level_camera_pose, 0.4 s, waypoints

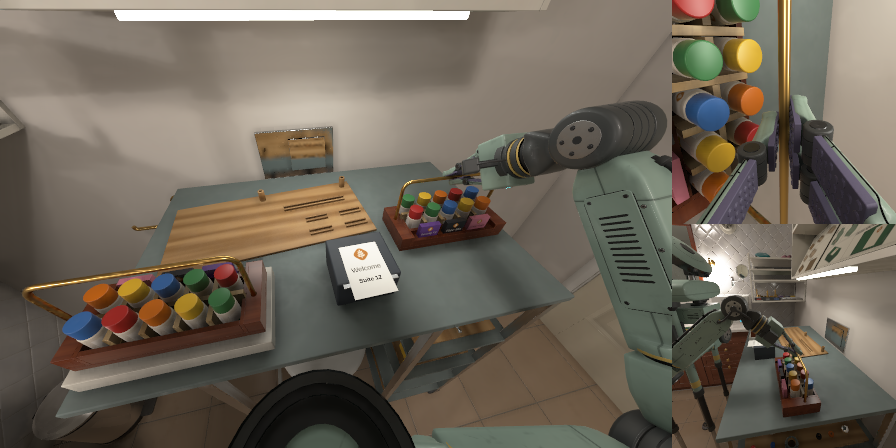R 271 266 440, -15 66 73, -13 -75 65, 7. Base. Head -8 43. Camera 414, 0 68 73, 100 0 0
R568566360485566573487425565007 B500500500 E500500

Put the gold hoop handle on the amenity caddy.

R568568360485566573487425565000
